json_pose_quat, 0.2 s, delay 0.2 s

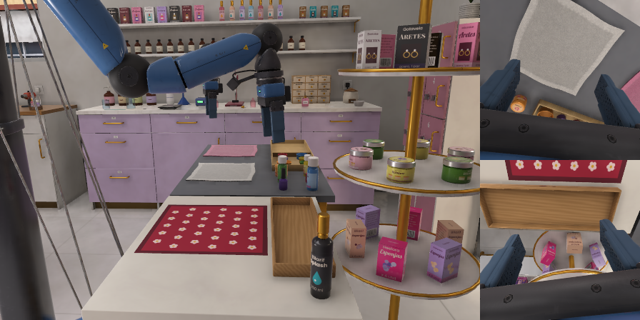R 599 -235 251, 7 -4 -100, 7 100 -4, 94. L 512 303 244, 0 0 -100, 0 100 0, 94. Base. Camera 348 -1055 407, 19 95 -25, 98 -20 -2
{"right": {"position": [0.599, -0.235, 0.251], "rotation": [0.034, 0.034, 0.999, -0.021], "gripper": 0.094}, "left": {"position": [0.512, 0.303, 0.244], "rotation": [0.001, 0.000, -1.000, 0.001], "gripper": 0.094}, "base": [0.000, 0.000, 0.000]}

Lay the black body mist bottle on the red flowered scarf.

{"right": {"position": [0.590, -0.290, 0.229], "rotation": [0.135, 0.128, 0.980, -0.072]}, "left": {"position": [0.510, 0.301, 0.246], "rotation": [0.000, 0.000, -1.000, 0.000]}}
